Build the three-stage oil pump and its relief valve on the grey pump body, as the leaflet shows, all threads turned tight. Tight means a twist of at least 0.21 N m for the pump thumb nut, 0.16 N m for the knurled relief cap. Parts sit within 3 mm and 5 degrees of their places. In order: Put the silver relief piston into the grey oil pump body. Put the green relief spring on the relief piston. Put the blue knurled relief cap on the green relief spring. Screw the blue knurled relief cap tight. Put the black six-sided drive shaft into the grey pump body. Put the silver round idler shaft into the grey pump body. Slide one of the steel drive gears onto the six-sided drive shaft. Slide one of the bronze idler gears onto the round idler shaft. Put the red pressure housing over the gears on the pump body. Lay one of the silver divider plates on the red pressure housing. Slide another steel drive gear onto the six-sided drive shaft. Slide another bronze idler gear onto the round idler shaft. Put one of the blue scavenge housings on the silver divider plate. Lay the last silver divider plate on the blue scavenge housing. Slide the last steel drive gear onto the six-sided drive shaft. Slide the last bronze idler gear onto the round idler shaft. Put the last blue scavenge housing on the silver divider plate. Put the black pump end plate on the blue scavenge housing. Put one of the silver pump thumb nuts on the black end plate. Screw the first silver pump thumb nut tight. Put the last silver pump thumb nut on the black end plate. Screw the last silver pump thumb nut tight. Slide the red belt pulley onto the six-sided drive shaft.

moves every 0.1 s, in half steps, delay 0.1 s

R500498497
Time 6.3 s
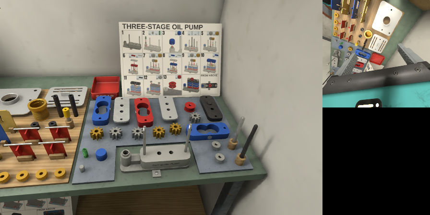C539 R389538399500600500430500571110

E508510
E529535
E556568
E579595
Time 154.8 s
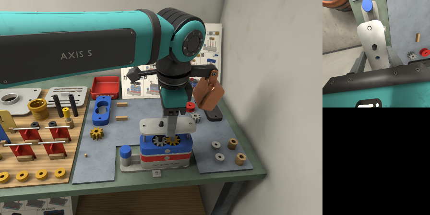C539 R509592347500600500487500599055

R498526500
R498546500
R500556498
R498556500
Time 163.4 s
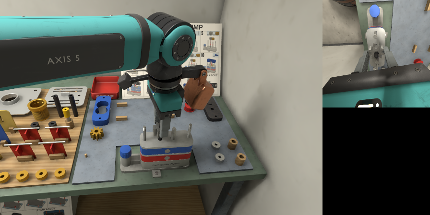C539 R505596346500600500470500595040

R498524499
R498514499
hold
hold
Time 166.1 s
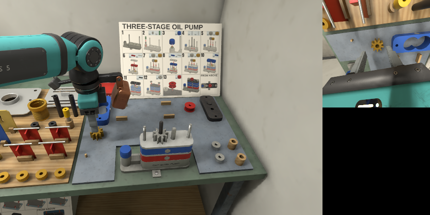C539 R455614368501600500478500597054

hold
hold
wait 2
R500508500
R500518500
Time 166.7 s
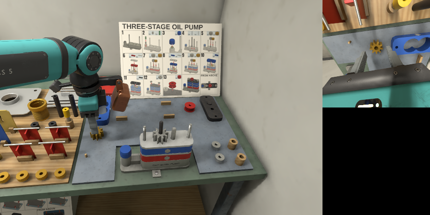C539 R455615368500600500478500597054

R500530498
R498534498
R498532498
R498522500
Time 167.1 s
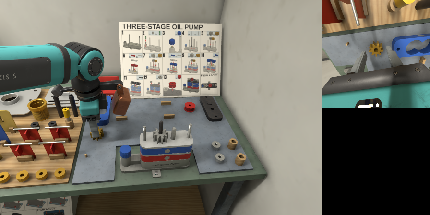C539 R455622368500600500478500597054

R498510498
hold
R500500498
R500500500500500500478
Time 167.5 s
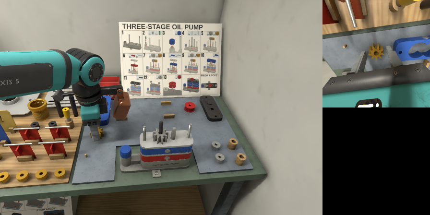C539 R455623368500600500478500597054

hold
R498498498
hold
hold
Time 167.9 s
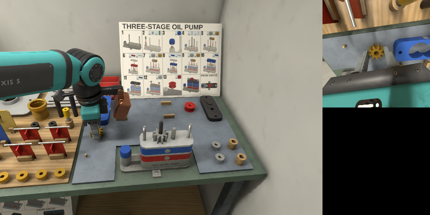C539 R455623368500600500478500597040

R500498498500500500491
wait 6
R500476498
R500452498
R508414494
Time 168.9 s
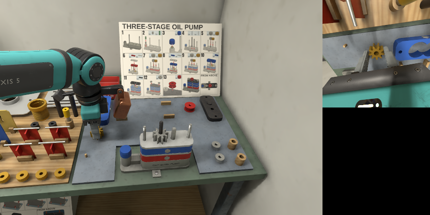C539 R455620368500600500478500597040

R521388490
R550376481500498500500
R577380470
R601394462500496500500
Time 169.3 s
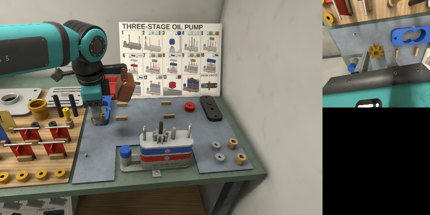C539 R462600366500600500477500597040

R617408456500496500500
R627418452498496500500
R632424450498496500500
R632430451498496500500
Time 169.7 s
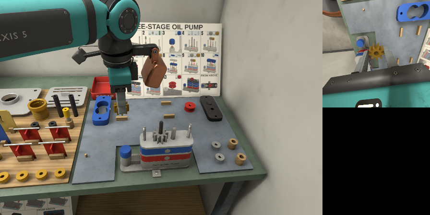C539 R484585358499600500475500597040

R633442450501494498500
R624466455
R611492458499496498500
R584526468
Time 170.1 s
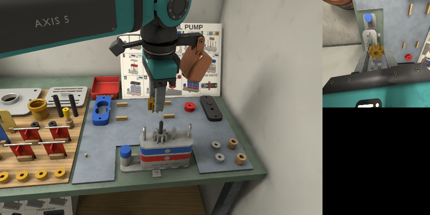C539 R506578350500600501472499596040

R559552477498498499500
R531558488
R512548493
R501526498
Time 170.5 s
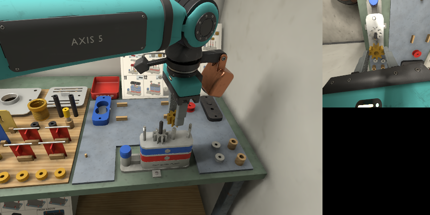C539 R514588347500600500471500596040

hold
R498500499
hold
hold
R498506499
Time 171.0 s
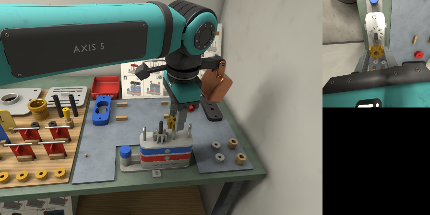C539 R514589347500600500471500596040

R498514499
R498524499
R498528499
R496530499
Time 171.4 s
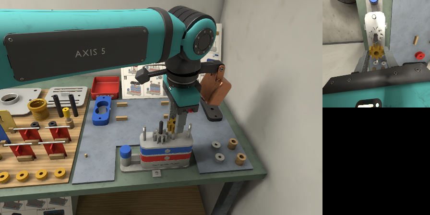C539 R514593347500600500471500596040

R497532497
R498530499
R499528498
R498518499
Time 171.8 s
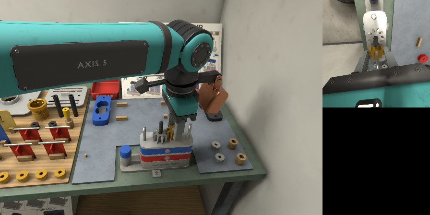C539 R514599347500600500471500596040

hold
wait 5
R496498499
hold
hold
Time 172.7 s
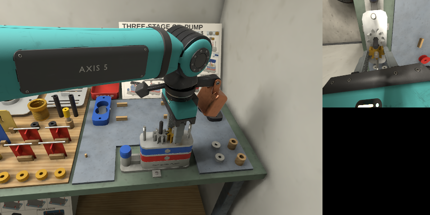C539 R514600347500600500471500596040

R498498499
hold
R498500499500500500511
hold
hold
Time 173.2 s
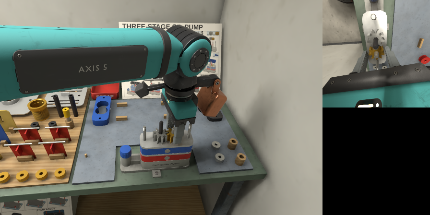C539 R514600347500600500471500596051

hold
R498496499
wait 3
R498476501
R496456507500496500500
R486442527500486500500
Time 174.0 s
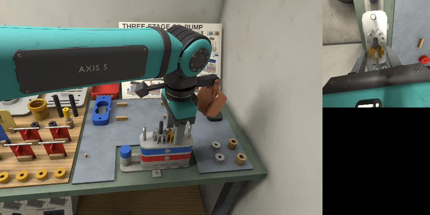C539 R514598347500600500471500596051

R473446554500472500500
R454470588500456500500
R437496613500440500504
R420520624500432500500
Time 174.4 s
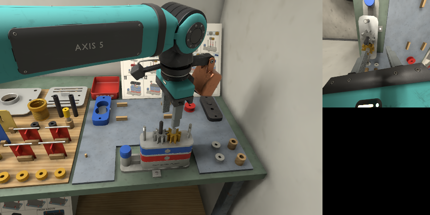C539 R509591358500600500453500588051

R407534621502426501509
R393542612502426501500
R385544603501424501507
R375544594503424500500
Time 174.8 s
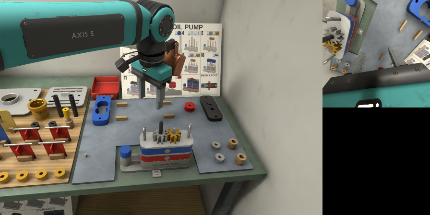C539 R490598382500600499416501555070

R369544581503424501500
R363544565503428501500
R366544552501432502500
R381544538500442502500
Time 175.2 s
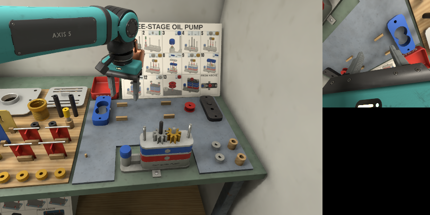C539 R469605394501600500402501517070

R403546526500454502500
R436544514502472502500
R464538505502484502500
R486524501
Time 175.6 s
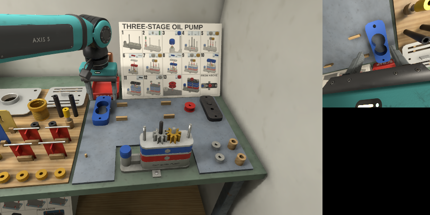C539 R453613399501600500400501491070

hold
hold
hold
hold
hold
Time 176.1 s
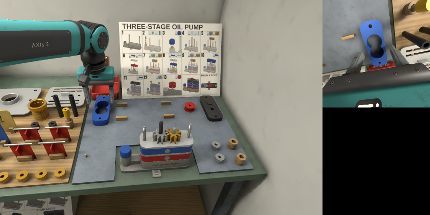C539 R452615399500600500401500490070

R500498496
R502498496
hold
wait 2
R498508498
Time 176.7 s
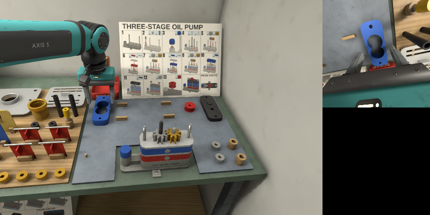C539 R453615399500600500401500490070

R498518496
R500532496
R500536498
R500532498
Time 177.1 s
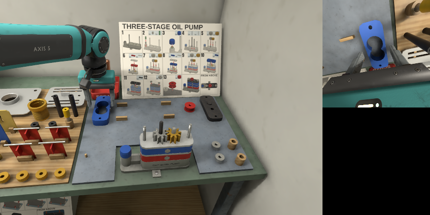C539 R453620398500600500401500490070

R500522498
R498512496
hold
hold
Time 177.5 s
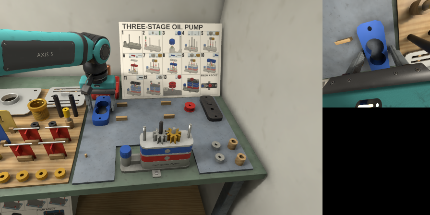C539 R452624398500600500401500490070

R500496498
R500496498500500500475
hold
hold
hold
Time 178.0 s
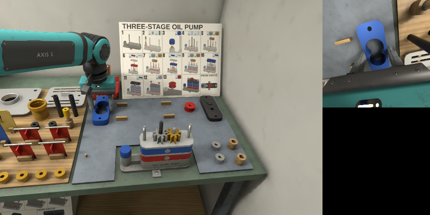C539 R452624398500600500401500490056

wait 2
R500478498
R503456494500504500500
R514424485500512500500
R527404473500520500500
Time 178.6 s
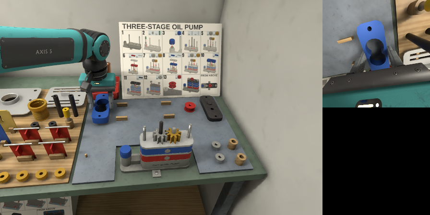C539 R453618398500600500400500492056

R545394457500534500500
R558400444500546500500
R575408429500558500500
R587416418500566498500
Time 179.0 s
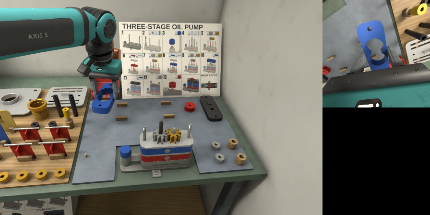C539 R463600389499600500402499518056

R595424409500574498500
R600432406499578498500
R603438404500580500500
R603444403499580498500
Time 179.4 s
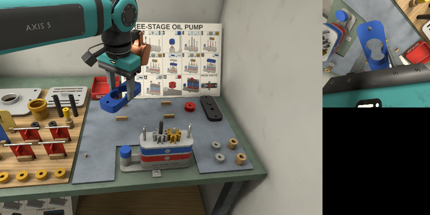C539 R480588373499600501420499560056

R605446403499580498500
R604448404499580499500
R598460409498576499500
R589476416498570499500
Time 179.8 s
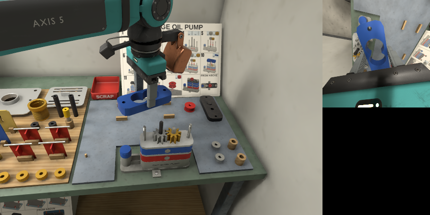C539 R498580357500600501458499591056

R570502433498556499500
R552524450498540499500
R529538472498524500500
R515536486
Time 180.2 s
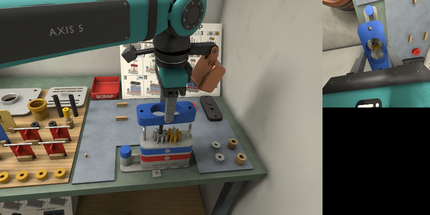C539 R509583347500600500486500599056

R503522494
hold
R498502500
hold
